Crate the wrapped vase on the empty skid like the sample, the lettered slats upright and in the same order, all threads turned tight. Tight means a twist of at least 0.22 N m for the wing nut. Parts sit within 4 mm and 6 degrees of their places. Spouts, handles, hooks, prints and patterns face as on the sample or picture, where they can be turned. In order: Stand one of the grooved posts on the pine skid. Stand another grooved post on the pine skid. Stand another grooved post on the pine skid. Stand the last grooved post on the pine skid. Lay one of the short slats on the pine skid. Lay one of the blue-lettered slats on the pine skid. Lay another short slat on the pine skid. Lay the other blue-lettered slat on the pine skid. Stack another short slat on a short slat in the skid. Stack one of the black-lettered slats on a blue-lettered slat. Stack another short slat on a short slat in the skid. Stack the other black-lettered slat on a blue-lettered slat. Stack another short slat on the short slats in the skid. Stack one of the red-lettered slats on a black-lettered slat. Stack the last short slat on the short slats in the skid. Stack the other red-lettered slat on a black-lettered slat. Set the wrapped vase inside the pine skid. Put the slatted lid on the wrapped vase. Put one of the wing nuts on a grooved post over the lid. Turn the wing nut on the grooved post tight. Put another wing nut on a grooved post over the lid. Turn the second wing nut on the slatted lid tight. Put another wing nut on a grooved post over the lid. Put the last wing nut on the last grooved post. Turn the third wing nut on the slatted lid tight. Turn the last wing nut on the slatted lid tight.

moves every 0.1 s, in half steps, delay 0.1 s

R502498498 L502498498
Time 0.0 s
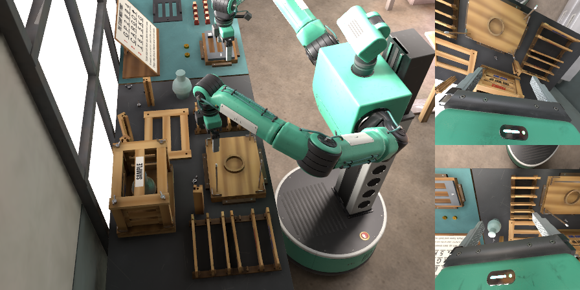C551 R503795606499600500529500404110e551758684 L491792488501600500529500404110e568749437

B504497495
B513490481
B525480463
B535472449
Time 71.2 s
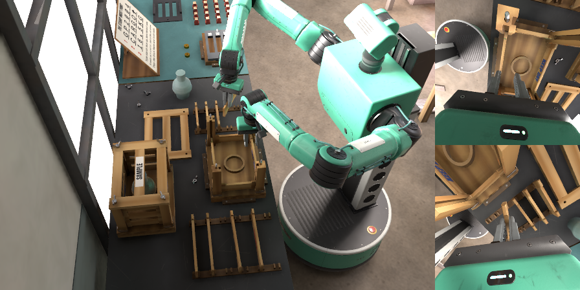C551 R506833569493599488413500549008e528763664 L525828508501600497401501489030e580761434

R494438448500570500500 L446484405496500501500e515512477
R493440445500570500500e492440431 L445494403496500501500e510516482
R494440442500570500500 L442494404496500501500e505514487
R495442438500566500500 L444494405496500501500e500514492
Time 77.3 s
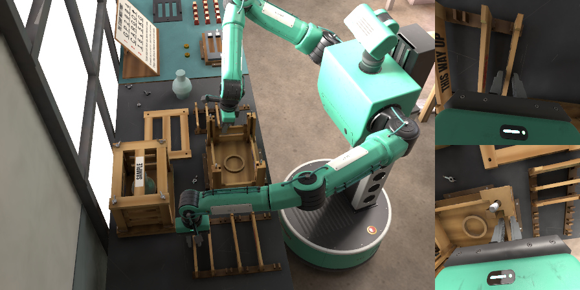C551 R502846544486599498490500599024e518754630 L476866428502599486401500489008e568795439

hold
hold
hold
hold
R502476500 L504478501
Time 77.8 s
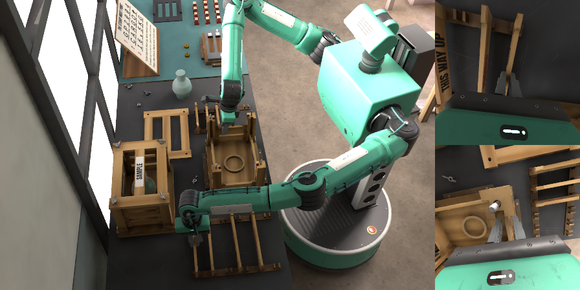C551 R502845544486599498490500599024e518754631 L476866428502599486401500489008e568795439

R501454504500494502500 L504456503
R498452518500474502500 L507440518
R495464536500454502500 L511434537e502462502
R490482547500442502500 L514436562e504456503
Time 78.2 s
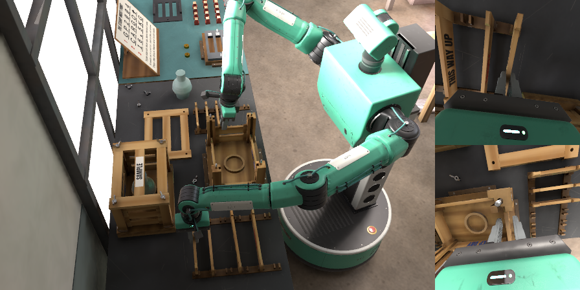C551 R501837547485599497476500597024e521753639 L477857430501599486401500489008e569788437

R489500553500434502504 L518438581e503458505
R491512553498432502500 L520442590e500464508
R492516549498430502500 L520442590e497466514
R493518545497430504500 L520442590e494466519
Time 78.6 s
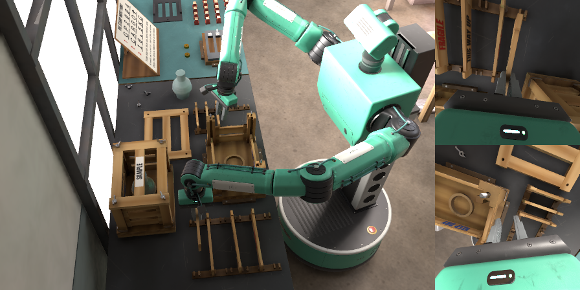C551 R499837557487599489438500578028e523759651 L480845445501599486401500489008e571781437

R495520546497430504500 L520444590e493468523
R495524546498430502500 L520446592e492470527
R495528544498432500500 L520444590e490470531
R496536540498436500500 L520444590e489470534
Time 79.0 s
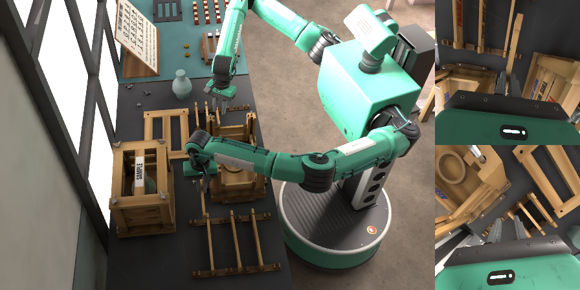C551 R497843568494598481405500530028e527770666 L484832468501599486401500489008e570770443

R497538534498444502500 L520446590e488470538
R500534520498458502500 L521444588500502500500e488472540
R502528509500472500500 L521444588e487472544
R502514502500486500500 L521446588e486472550
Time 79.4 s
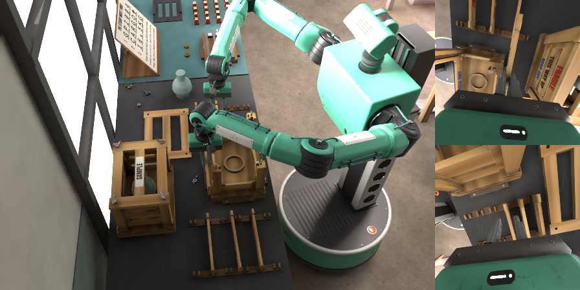C551 R496851574502598479400500493028e528776670 L488820488501599485401500490008e568763451

L520450590e485476552
L521462586e483484552
R504498499 L519476577e486490546
L512500551e487500532
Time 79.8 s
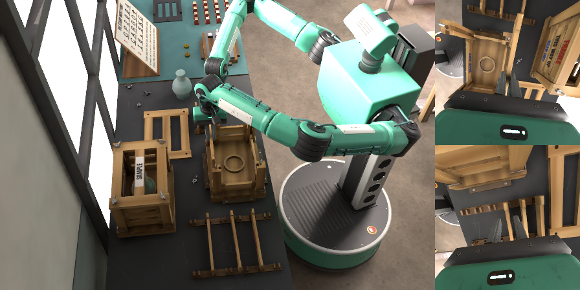C551 R496853575503598479401500489028e528777670 L491811506501599485401500490008e566759459

L507518526
L505516507
hold
hold
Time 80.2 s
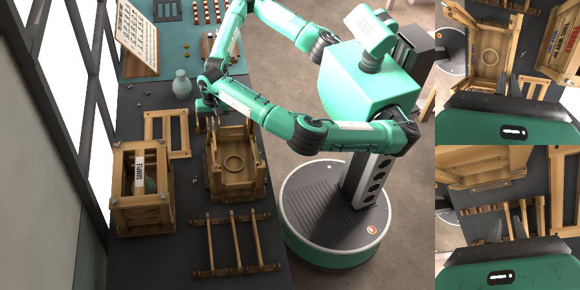C551 R496853574502598479401500489028e528777670 L492813513501599486401500490008e565759463

hold
hold
hold
hold
R503496496 L503498496
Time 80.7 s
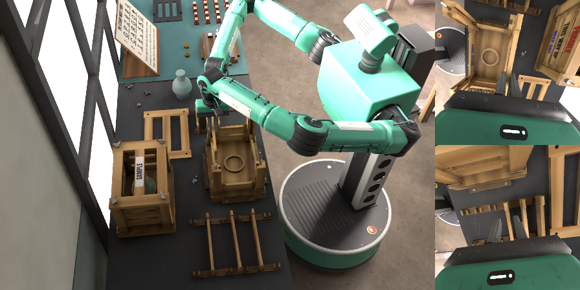C551 R496853575502598479401500489028e528777670 L492813513501599486401500490008e565759463

hold
R502498498
hold
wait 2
L502498498
